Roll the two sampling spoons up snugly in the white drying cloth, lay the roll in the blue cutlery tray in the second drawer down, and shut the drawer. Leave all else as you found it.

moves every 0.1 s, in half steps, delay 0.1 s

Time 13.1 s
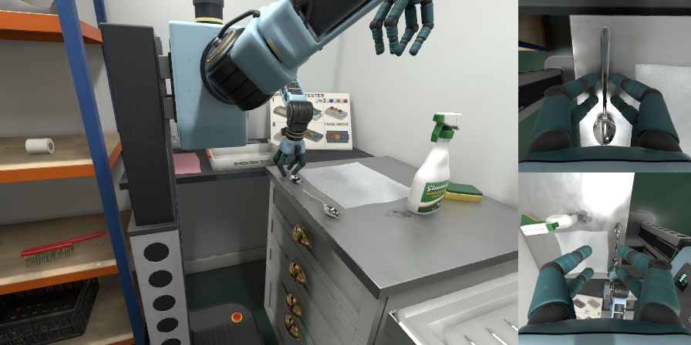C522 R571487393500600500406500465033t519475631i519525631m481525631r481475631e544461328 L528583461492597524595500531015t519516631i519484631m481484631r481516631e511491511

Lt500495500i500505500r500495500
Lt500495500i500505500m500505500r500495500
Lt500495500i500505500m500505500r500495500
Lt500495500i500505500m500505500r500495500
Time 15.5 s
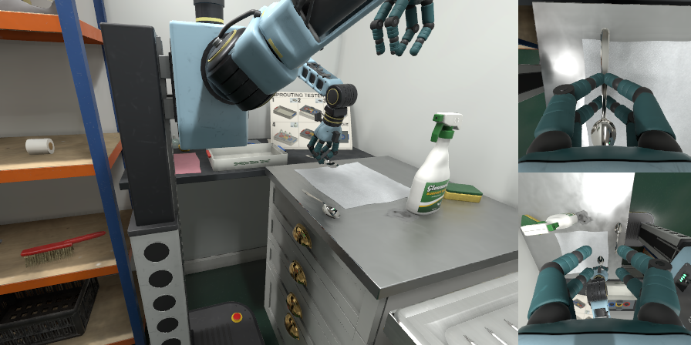C522 R571487393500600500406500465033t519475631i519525631m481525631r481475631e544461328 L554569457489595528594501533000t519505630i519494630m481495629r481504629e519489497

L624532482506498497500
L588550488r500490495e530556403
L549562492
L518558498
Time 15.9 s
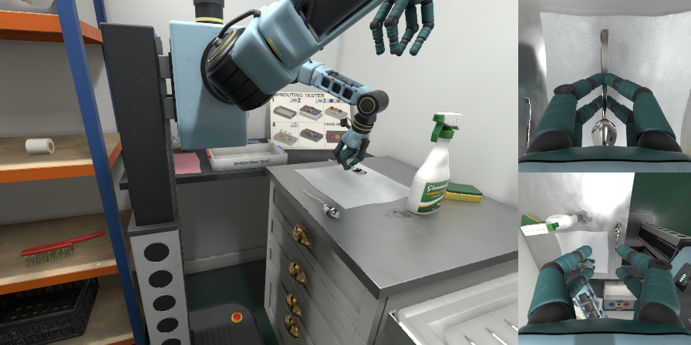C522 R571487393500600500406500465033t519475631i519525631m481525631r481475631e544461328 L577573453487594530594502535000t519505630i519494630m481496629r481504630e526498481

L504548501
L500530503t500498498i500505497m500502498r500497498
Lt500508500i500494500m500492501r500508501
Lt500513501i500488501m500486502r500515502
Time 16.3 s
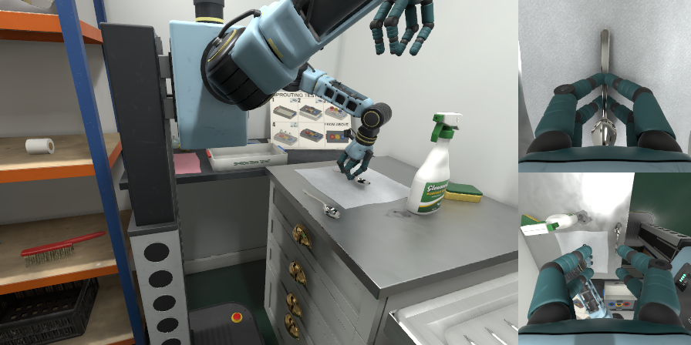C522 R571487393500600500406500465033t519475631i519525631m481525631r481475631e544461328 L580581453488594531594500535000t519506630i519494630m481496630r481504630e526503477

Lt500512501i500487501m500487501r500514501
hold
hold
Li500498500m500498500
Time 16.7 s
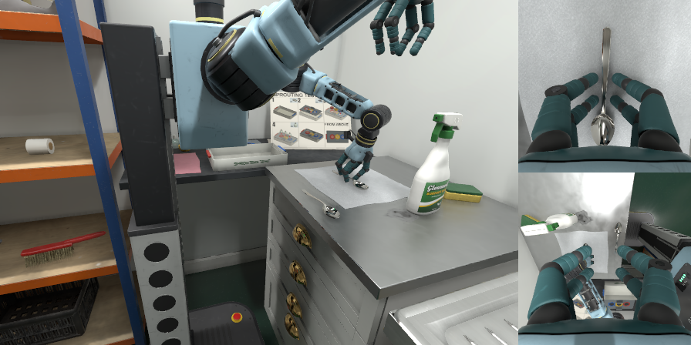C522 R571487393500600500406500465033t519475631i519525631m481525631r481475631e544461328 L580582453489594531594500535019t519518631i519483631m481483631r481517631e526503476

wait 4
L496498501
hold
hold
L496494501
L496464501
L490432496t500501500i500499500m500499500r500501500
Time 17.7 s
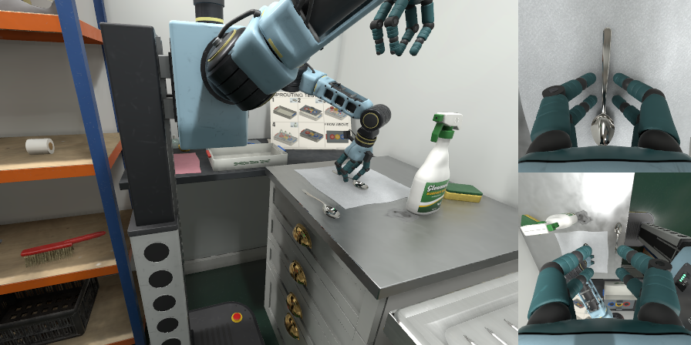C522 R571487393500600500406500465033t519475631i519525631m481525631r481475631e544461328 L580582453489594531594500534022t519519631i519481631m481481631r481519631e526503477

L471418472
L448426444497502500500e497450509
L424452417496502499500e499456499
L411474402494502500500
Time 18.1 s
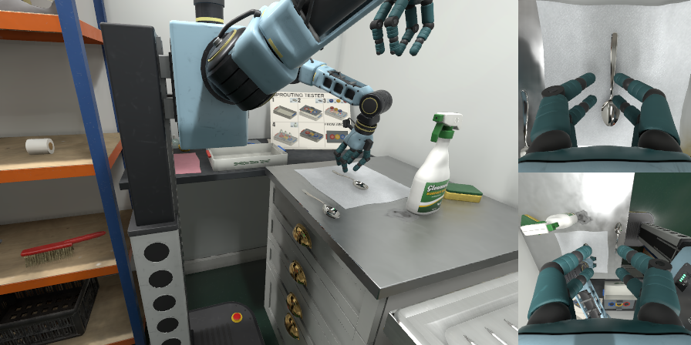C522 R571487393500600500406500465033t519475631i519525631m481525631r481475631e544461328 L577572449490595531594499534023t519520631i519480631m481480631r481520631e526496479

L404490395494502500500
L401498392494504500500
L401500389494504500500
L403504391494504500500e505500455
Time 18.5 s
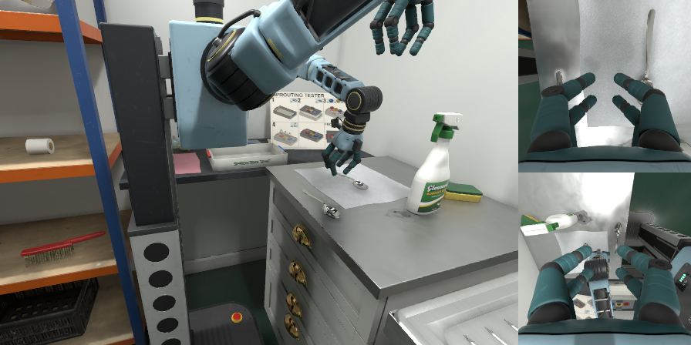C522 R571487393500600500406500465033t519475631i519525631m481525631r481475631e544461328 L561569432492596528595499532024t519520631i519480631m481480631r481520631e526492478

L407512398494502500500e505506452
L418524412494502500500e505514452
L440542438e504524465
L464554465e504530470
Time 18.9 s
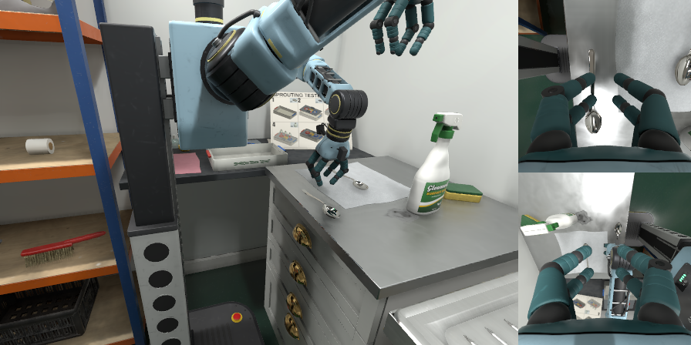C522 R571487393500600500406500465033t519475631i519525631m481525631r481475631e544461328 L548571416492596526595499531024t519520631i519480631m481480631r481520631e527492471

L483546486
L493530496
hold
hold
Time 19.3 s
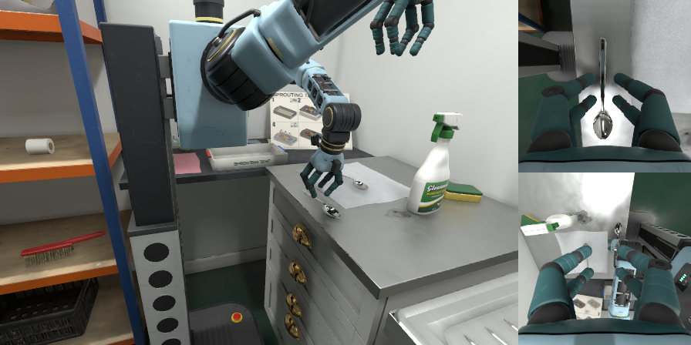C522 R571487393500600500406500465033t519475631i519525631m481525631r481475631e544460328 L545578413492596525595500531024t519520631i519480631m481480631r481520631e527496467

hold
hold
L497508494
L497518489497500500500
L497526489
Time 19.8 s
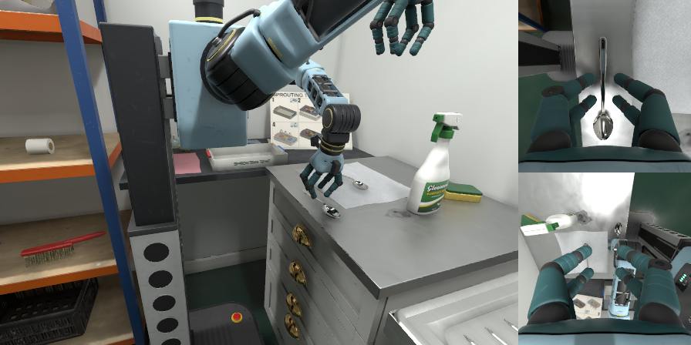C522 R571487393500600500406500465033t519475631i519525631m481525631r481475631e544460328 L545578413492596525595500531024t519520631i519480631m481480631r481520631e527497467

L496526493
L497518497
hold
hold
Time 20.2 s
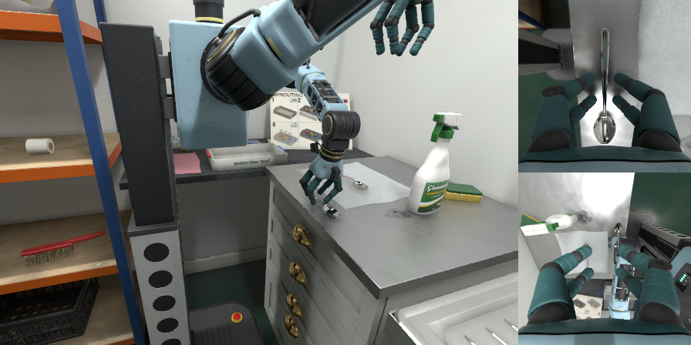C522 R571487393500600500406500465033t519475631i519525631m481525631r481475631e544460328 L545582411492597524595500531024t519520631i519480631m481480631r481520631e527499465

Lt500495500i500506500m500504500r500495500
hold
Lt500495500m500504500
Lt500495500i500506500m500504500r500495500
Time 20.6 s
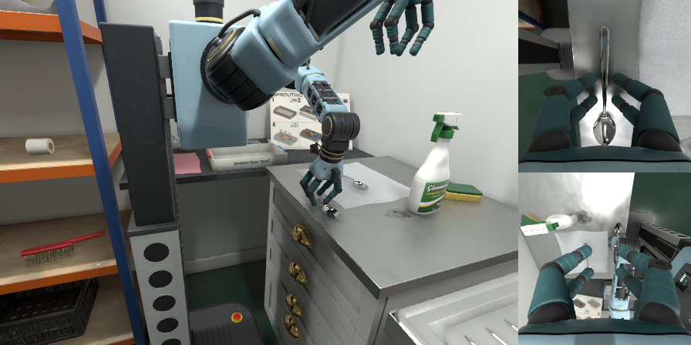C522 R571487393500600500406500465033t519475631i519525631m481525631r481475631e544460328 L545583411492597524595500531017t519517631i519483631m481482631r481517631e527500465

Lt500495500i500506500m500504500r500495500
Lt500495500m500504500r500495500
Lt500495500i500506500m500504500r500495500
Lt500495500i500506500m500504500r500495500
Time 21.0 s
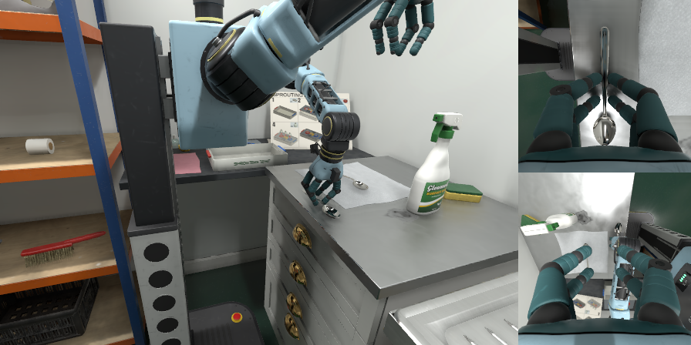C522 R571487393500600500406500465033t519475631i519525631m481525631r481475631e544460328 L545583411492597524595500531005t519511631i519489631m481487631r481512631e527500465

Lt500495500m500504500r500495500
Lt500496500i500504500m500504500r500495500
Lt500498499i500503498m500502499r500498499
Lt500497498i500506497m500505498r500495498
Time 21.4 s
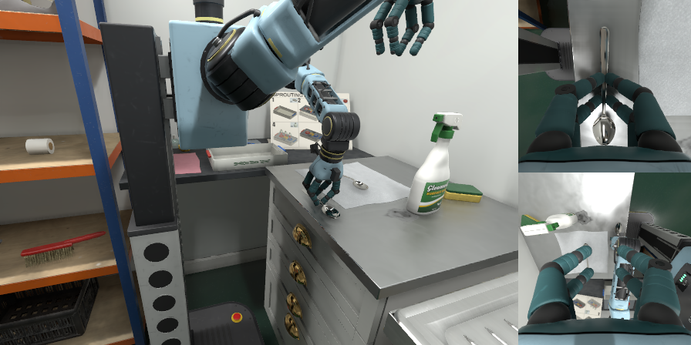C522 R571487393500600500406500465033t519475631i519525631m481525631r481475631e544460328 L545583411492597524595500531000t519507632i519493632m481489631r481508631e527500465

hold
Lm500504498
Lt500495498i500508497m500506498r500494497
Lt500492497i500513494m500510496r500490495
